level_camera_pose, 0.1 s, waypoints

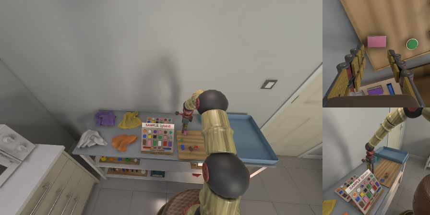R 198 871 636, -1 100 0, -35 0 -94, 45. Base. Camera 1743, 0 69 72, 100 0 0
R550718409499600500465500406045 B500500500

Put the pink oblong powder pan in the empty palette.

R554719407500600500463500407045
